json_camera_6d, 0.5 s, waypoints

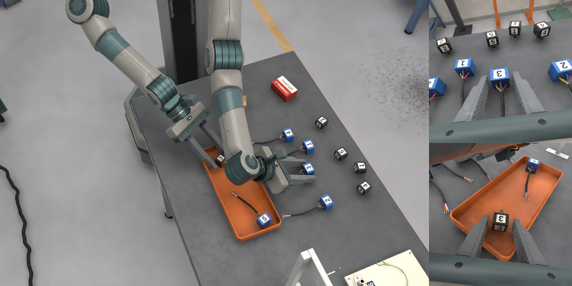R 12 46 1349, 62 74 24, -62 66 -42, 46. L 264 81 1331, 75 6 65, 37 78 -50, 46. Camera 1181, 0 -54 -84
{"right": {"position": [0.012, 0.046, 1.349], "rotation": [0.477, -0.113, -0.872, -0.621, 0.659, -0.424], "gripper": 0.046}, "left": {"position": [0.264, 0.081, 1.331], "rotation": [0.543, -0.620, -0.566, 0.370, 0.782, -0.502], "gripper": 0.046}}

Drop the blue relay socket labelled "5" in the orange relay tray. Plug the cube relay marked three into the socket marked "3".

{"right": {"position": [0.012, 0.046, 1.349], "rotation": [0.477, -0.112, -0.872, -0.621, 0.659, -0.424], "gripper": 0.000}, "left": {"position": [0.265, 0.081, 1.331], "rotation": [0.543, -0.620, -0.566, 0.370, 0.782, -0.502], "gripper": 0.000}}
